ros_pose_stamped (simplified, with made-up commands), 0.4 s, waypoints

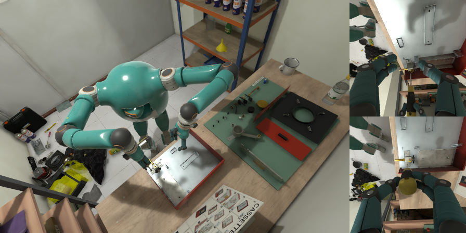R 497 28 198, -1 5 -100, 86 52 2, 23, tips 0 -22 145, 12 17 145, -12 19 146. L 428 192 142, 11 -35 -93, 96 27 1, 46, tips 0 32 145, 12 -31 147, -12 -31 146. Base. Camera 820 223 972, -56 -1 -83, 17 98 -13
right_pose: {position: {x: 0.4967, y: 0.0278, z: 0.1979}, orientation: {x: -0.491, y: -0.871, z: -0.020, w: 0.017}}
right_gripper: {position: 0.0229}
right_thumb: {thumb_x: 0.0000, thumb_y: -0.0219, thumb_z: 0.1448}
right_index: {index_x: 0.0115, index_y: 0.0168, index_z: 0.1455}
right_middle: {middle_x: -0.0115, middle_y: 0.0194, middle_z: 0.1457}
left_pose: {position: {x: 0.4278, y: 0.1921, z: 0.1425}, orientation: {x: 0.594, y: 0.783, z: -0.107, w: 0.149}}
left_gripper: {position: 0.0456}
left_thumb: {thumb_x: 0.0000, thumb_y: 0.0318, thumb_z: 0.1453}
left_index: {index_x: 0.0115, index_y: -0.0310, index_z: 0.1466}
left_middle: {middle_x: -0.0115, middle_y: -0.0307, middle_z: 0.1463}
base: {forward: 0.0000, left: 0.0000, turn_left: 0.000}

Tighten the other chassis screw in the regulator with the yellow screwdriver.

right_pose: {position: {x: 0.4976, y: 0.0291, z: 0.1971}, orientation: {x: -0.748, y: -0.663, z: -0.026, w: 0.005}}
right_gripper: {position: 0.0074}
right_thumb: {thumb_x: 0.0000, thumb_y: 0.0059, thumb_z: 0.1326}
right_index: {index_x: 0.0115, index_y: -0.0052, index_z: 0.1354}
right_middle: {middle_x: -0.0115, middle_y: -0.0016, middle_z: 0.1372}
left_pose: {position: {x: 0.4279, y: 0.1922, z: 0.1424}, orientation: {x: 0.594, y: 0.783, z: -0.107, w: 0.149}}
left_gripper: {position: 0.0454}
left_thumb: {thumb_x: 0.0000, thumb_y: 0.0316, thumb_z: 0.1452}
left_index: {index_x: 0.0115, index_y: -0.0311, index_z: 0.1466}
left_middle: {middle_x: -0.0115, middle_y: -0.0304, middle_z: 0.1462}
base: {forward: 0.0001, left: 0.0001, turn_left: 0.000}
